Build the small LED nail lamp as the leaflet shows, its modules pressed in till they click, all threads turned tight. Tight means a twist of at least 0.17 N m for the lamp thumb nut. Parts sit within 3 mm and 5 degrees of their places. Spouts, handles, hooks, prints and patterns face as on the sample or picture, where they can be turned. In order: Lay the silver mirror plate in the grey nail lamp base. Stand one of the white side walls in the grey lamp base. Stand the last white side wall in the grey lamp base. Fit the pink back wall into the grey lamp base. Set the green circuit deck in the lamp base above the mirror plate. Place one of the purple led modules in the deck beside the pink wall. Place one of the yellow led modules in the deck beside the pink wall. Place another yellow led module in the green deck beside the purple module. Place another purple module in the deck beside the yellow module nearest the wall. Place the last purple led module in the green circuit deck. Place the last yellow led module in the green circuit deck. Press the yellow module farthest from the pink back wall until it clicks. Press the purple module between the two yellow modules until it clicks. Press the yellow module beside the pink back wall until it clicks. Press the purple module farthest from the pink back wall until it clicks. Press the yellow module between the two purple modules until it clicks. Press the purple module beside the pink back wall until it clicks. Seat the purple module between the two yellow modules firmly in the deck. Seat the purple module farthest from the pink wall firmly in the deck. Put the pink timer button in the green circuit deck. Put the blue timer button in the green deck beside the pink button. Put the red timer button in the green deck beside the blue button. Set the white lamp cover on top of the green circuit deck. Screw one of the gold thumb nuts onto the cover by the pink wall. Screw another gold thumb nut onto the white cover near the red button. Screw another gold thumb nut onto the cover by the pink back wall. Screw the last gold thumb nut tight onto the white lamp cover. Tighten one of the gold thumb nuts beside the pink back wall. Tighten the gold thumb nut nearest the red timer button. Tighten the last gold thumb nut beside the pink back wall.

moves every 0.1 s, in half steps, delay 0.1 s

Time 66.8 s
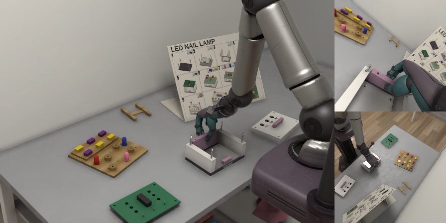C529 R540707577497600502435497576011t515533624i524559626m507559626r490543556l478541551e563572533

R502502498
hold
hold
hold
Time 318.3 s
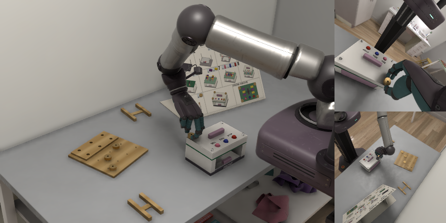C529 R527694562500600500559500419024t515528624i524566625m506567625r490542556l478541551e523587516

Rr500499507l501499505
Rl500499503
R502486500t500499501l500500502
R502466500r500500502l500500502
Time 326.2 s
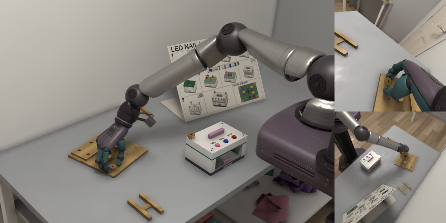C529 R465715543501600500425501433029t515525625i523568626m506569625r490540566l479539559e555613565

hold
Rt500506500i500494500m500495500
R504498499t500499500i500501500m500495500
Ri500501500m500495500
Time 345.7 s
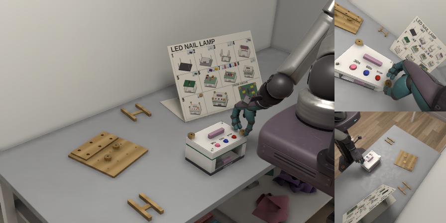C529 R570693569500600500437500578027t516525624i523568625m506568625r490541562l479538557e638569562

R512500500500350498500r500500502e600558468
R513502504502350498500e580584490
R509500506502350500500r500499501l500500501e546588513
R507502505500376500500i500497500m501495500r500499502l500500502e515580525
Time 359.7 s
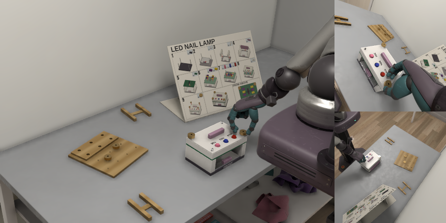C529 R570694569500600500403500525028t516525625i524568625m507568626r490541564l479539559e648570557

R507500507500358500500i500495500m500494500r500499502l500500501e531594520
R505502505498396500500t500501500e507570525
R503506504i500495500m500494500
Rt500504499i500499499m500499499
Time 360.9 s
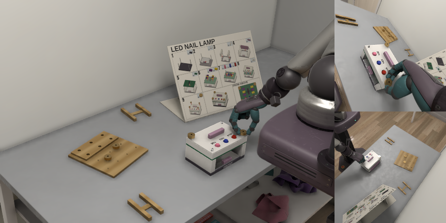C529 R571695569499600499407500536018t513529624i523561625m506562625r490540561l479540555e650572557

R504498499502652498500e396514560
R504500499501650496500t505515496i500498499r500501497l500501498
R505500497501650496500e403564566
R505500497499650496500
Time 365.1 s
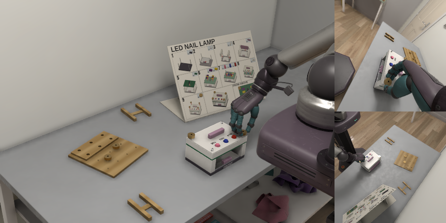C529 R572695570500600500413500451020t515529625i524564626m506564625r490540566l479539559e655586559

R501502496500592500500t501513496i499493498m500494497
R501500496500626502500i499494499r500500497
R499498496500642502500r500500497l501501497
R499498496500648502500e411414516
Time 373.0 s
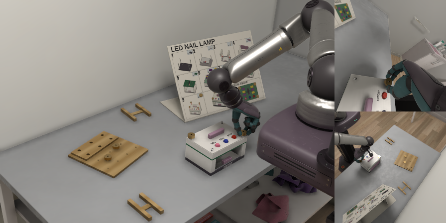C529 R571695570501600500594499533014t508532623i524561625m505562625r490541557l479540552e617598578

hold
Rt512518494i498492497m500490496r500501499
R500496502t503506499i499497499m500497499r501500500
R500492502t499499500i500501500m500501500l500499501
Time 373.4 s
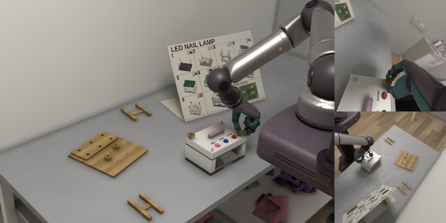C529 R571695569501600500595499532015t509532623i524562625m505562625r490542556l478541551e617598578

R500490502t499497500i500503500m500503500
R500490500t501496500i500505500m500505500r500499500
hold
Ri500502500
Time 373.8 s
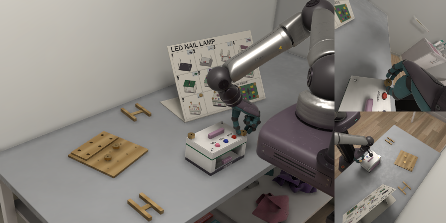C529 R571694570500600500595500532023t508528623i524566625m505567625r491542557l478540552e617597578

Rt503498500r500499502l501499502
Rt504499501r499499506l501498503
Rt505499501i500501501m501500500r499499505l501499505
hold
R502488500t503499500i500502500m501501500r500500502
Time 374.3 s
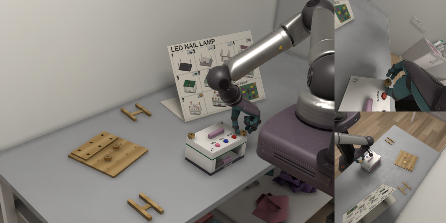C529 R571694570500600500595500531027t512526624i524567625m506568625r490540561l479538555e617597578

R502466502500498500500r500500502l500500502
R497444507500494502500r500500502
R486430513500488502500r500500502
R462436516500476500500r500500502l500501501e471430488
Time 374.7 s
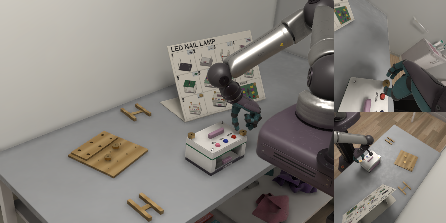C529 R571690570500600500595500532029t515525624i524569625m506569625r490540564l479538558e618594577

R429448512500464500500r500500502
R397470506500452500500
R374488501500444500500
R362506495502442500500
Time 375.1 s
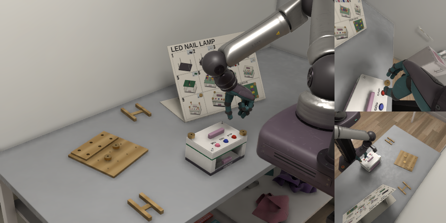C529 R562681573500600500588500548029t515525624i524569625m506569625r490540566l478539559e612585576

R357516490502442500500
R358526486500442502500e389532496
R358530484500444502500e394536493
R360534481500444502500e398540488
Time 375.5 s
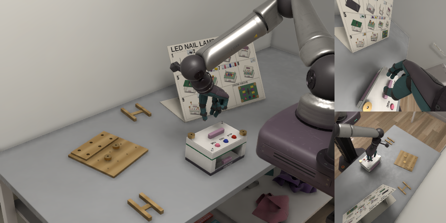C529 R539683572501600500568500573029t515525624i524569625m506569625r490540566l478539559e593587576

R359536479500446502500
R361540479500448502500
R361542477500450502500
R363542477500450502500
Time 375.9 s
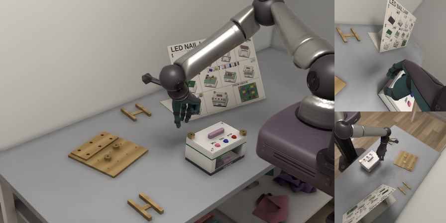C529 R516689569500600500543500590029t515525624i524569625m506569625r490540566l478539559e577593574

R362544475500450502500e411546465
R364544472500452502500e417548462
R365546470500452502500e418552457
R367546470500454502500
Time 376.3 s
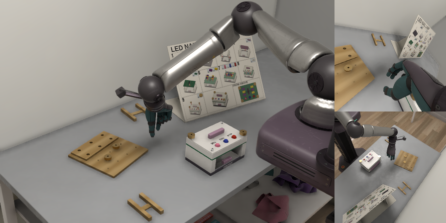C529 R497695566500600500520500598029t515525624i524569625m506569625r490540566l478539559e562600568

R369546467500456502500
R377546468500460502500
R391544467500466502500
R412538469500476502500
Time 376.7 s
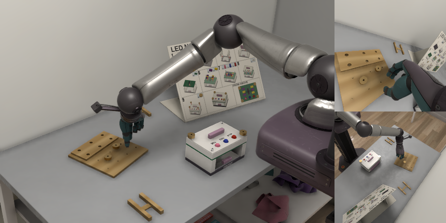C529 R472704561500600499492501600029t515525624i524569625m506569625r490540566l478539559e549607560

R436532474500484502500
R460522482
R482512489
R493504495500498502500
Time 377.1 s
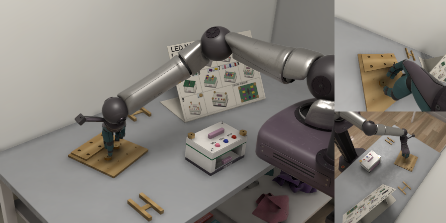C529 R460710556500600500481500598029t515525624i524569625m506569625r490540566l478539559e541613553

hold
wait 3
R504498499
R504504499
R506514501
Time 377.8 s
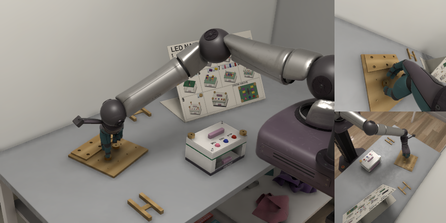C529 R458710556500600500480500598029t515525624i524569625m506569625r490540566l478539559e540614552

R506522501
R504528501
R502522500500500500500
R502514500
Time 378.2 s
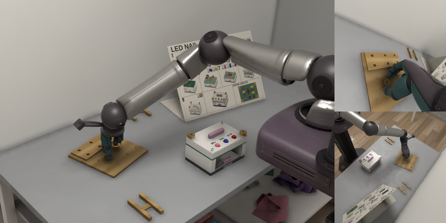C529 R459713556500600500480500598029t515525624i524569625m506569625r490540566l478539559e540616552

hold
hold
Rt500504500i500496500m500495500
hold
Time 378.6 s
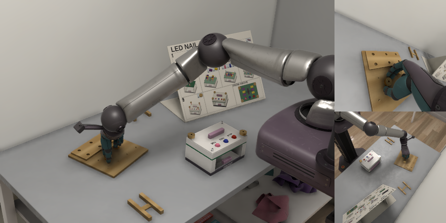C529 R459715556500600500480500598029t515525624i524569625m506569625r490540566l478539559e540617551

Rt500504500i500496500m500495500
Rt500504500i500496500m500494500
Rt500504500i500496500
Rt500499500i500495500m500500499
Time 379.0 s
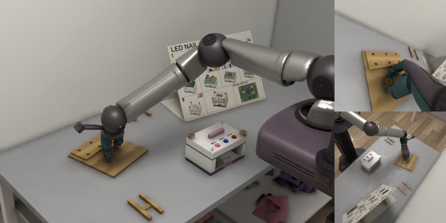C529 R459715556500600500480500598020t515529624i524565625m507564626r490540566l478539559e540617551

Rt500501500i499500500m500498499
Rt500507498i499499499m500496498r500500499
Rt501512497i499498499m500494498r500500497l501500497
Rt501510497
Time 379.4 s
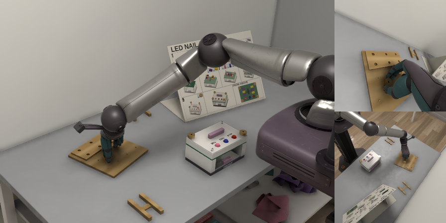C529 R459715556500600500480500598020t515528625i524563625m507562625r490540566l478539559e540617551

Ri500496499r500500497
Rt500508498r500500497l501500498
Rl501500498
Rt500509498i499496499r500500497l500500498
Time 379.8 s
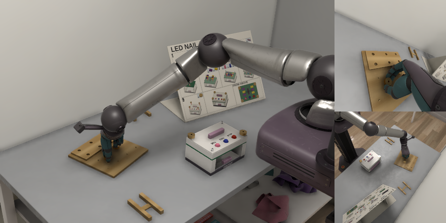C529 R459715556500600500480500598018t516530624i524563625m507562625r490540562l479539556e540617551

Rr500500497l500500498
Rl500500498
Rr500501498l500501498
hold
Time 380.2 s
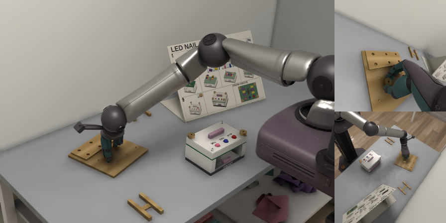C529 R459715556500600500480500598018t516530624i524563625m507562625r490540559l479540553e540617551

hold
R504496501r500501499l500501499
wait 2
Rr499501499l500501499
hold
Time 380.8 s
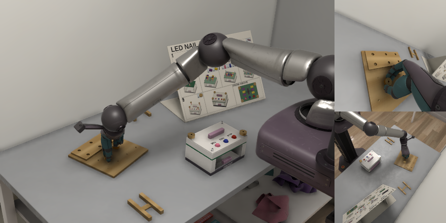C529 R459715556500600500480500598018t516530624i524563625m507562625r490542557l478542551e540617551

hold
R509480504r500502499e508496511
R518460511
R546448525500504500500
R575446540500510500500
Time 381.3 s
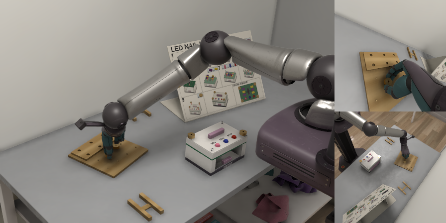C529 R460712557500600500480500598018t516530624i524563625m507562625r490543556l478542551e541616553

R602450551500514500500
R619452555500518500500
R631458555500520500500t499511497i499495498m499494498e595446565
R635460554500522500500e600450559
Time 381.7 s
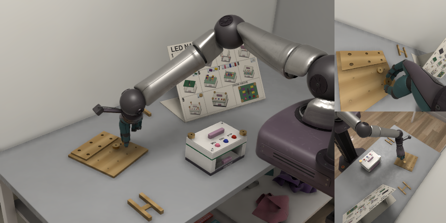C529 R476704565500600500488500599018t515530624i524563625m507562625r490543556l478542551e551607562

R637464552500522498500e598456552
R639466552500524498500t501511497e601456545
R639468550500524498500e606454540
R640468547500524500500e604458532
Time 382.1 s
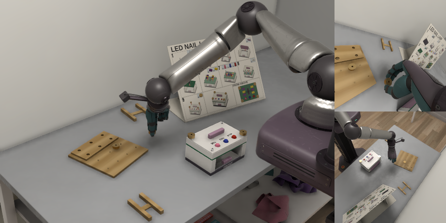C529 R498698573500600500500500600017t514530624i524562625m506562625r490543556l478542551e568599571

R640470547500524500500
R642470545500526500500
R641472543500528498500
R643474541500528498500e609458506
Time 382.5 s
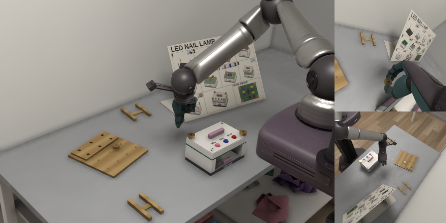C529 R520694581499600500514500599017t515530624i524562625m506562625r490543556l478542551e585591576

R642476537500528498500e608462501
R641478533500528500500e609462494
R630482527500528500500e598468490
R614490518500526500500e582476490
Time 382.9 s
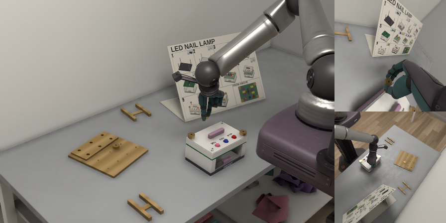C529 R543690587500600500529500596017t515530624i524562625m506562625r490543556l478542551e603585576

R580500504500522500500
R548510494500516500500
R522510489
R509506492500504498500
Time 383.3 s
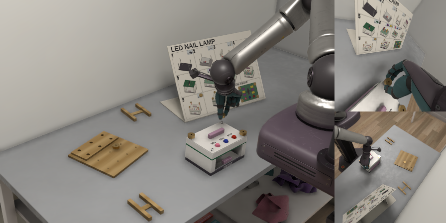C529 R555690588499600500540500592017t515530624i524562625m506562625r490543556l478542551e613582575

hold
R502500498
hold
hold
hold
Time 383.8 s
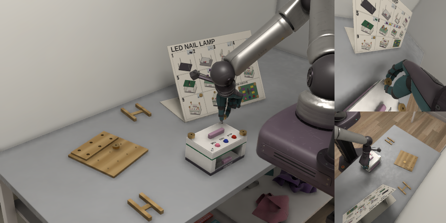C529 R556691587500600500541500591017t515530624i524562625m506562625r490543556l478542551e613582575

hold
R500500498
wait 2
R497502496502514498500
R495506497501526496500
R493508495501530496500
R495508497499524496500
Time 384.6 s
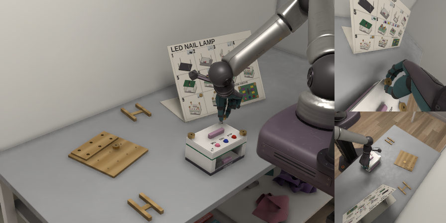C529 R556691587501600500546499589017t515530624i524562625m506562625r490543556l478542551e611584575

R499508496500508498500
R502506498500490498500e504506501
R502506498500478500500
R502506500500472500500
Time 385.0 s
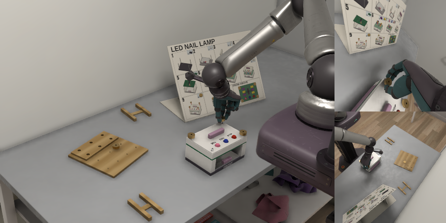C529 R555693587503600500553499585017t515530624i524562625m506562625r490543556l478542551e608586576

hold
R502504498500488500500
hold
hold
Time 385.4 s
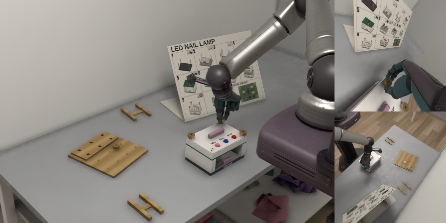C529 R555693587503600500542498591017t515530624i523562625m506562625r490543556l478542551e609585576

hold
R502502500
R502500500500498500500
R502500500500492500500
R502500502500484500500
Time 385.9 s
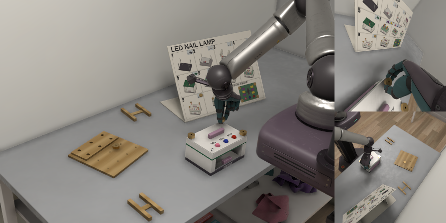C529 R555693587503600500541498591017t515530624i523562625m506562625r490543556l478542551e610585576

R504500501498480500500
R506502501498478500500
R504502499500488500500
R500500500500498502500
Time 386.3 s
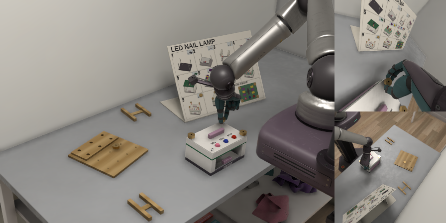C529 R555694587503600500533499595017t515530624i524562625m506562625r490543556l478542551e611583575

R498498500500508502500t499510498i500497500m500495499
R500498498500514500500t499508498m500496499
R500500498500518500500
R500500498502518500500m500495498e491514506
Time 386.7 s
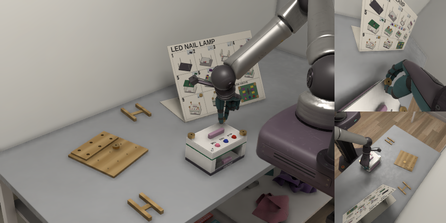C529 R555694587502600500534499594018t514530624i524563625m506562626r490543556l478542551e611583575

R502500498
R502500498
hold
R502498498500502500500t501509498m500494498
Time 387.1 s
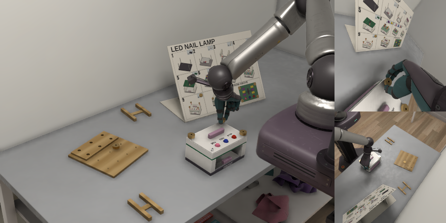C529 R555694587503600500541499591018t514530624i524563625m506562626r490543556l478542551e610585576

hold
Ri499496499
hold
R500502498t500510497
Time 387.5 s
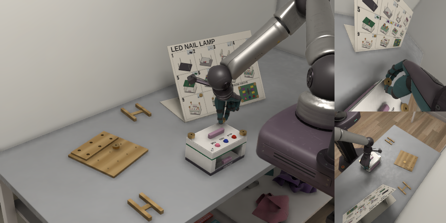C529 R555694587503600500542499591018t514530624i524563625m507562626r490543556l478542551e610585576

R500504498498500500500
R498506498t501510497
Rm499494497
Rt501511497i499495498m499493497
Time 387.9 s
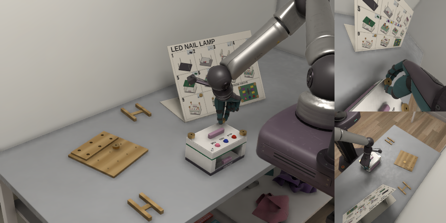C529 R555694587503600500542499591017t514530624i524563625m507562626r490543556l478542551e610586576

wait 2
R502498498501500504500t502513497i499495499m500492497
R502498498501506506500
R502498500501546506500
R500498500501590504500i499494498e468544513
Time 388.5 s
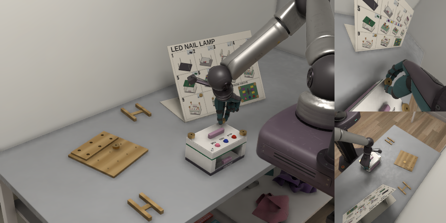C529 R555694587502600500542500591017t514530624i524563625m506562626r490543556l478542551e611586576

R500500500500626502500
R500500498500642500500
R500498498500650500500e472568512
R500498498500652500500
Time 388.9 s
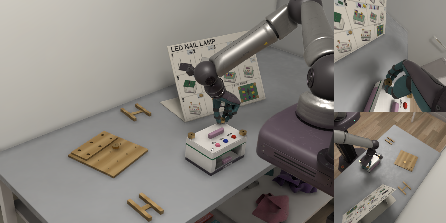C529 R555695587499600500584501554017t513530624i523561625m506562626r490543556l478542551e605593578

R500498498498652500500
R500498498498650500500
R500498498498650500500e533554503
R500498498498652500500
